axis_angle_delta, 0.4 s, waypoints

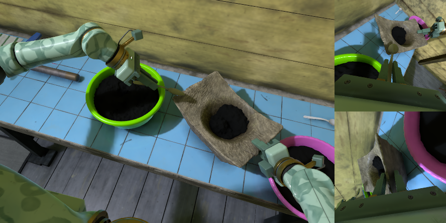R 529 -495 132, 69 35 -64, -41 -53 -74, 23. L 624 -148 219, 5 -71 -71, -91 -32 26, 12. Camera 202 -296 766, 52 13 -85, 23 -97 -1

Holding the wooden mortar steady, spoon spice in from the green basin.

right position: 0.1 0.1 0.1; rotation: 0.55 -0.84 0.02 0.3; gripper: 1.9
left position: 3.4 10.7 -4.5; rotation: 0.06 -0.78 -0.63 24.6; gripper: 0.2
